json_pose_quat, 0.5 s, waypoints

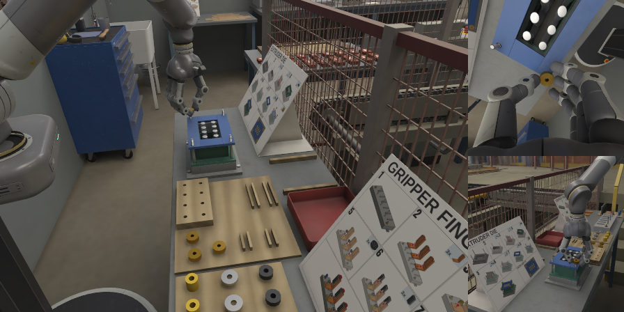R 545 248 1010, -2 -2 -100, -96 -29 2, 24, tips 0 -23 176, 30 17 177, 0 24 179, -30 17 177. Base. Camera 340 -745 1427, 29 80 -53, 93 -36 -4
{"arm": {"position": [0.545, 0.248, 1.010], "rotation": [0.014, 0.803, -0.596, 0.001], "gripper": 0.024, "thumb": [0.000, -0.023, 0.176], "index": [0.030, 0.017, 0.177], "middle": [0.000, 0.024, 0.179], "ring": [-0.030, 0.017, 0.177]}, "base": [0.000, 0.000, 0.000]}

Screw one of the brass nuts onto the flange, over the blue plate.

{"arm": {"position": [0.544, 0.247, 0.999], "rotation": [0.001, 0.760, -0.649, 0.001], "gripper": 0.009, "thumb": [0.000, -0.018, 0.174], "index": [0.030, 0.016, 0.177], "middle": [0.000, 0.016, 0.177], "ring": [-0.030, 0.018, 0.177]}}
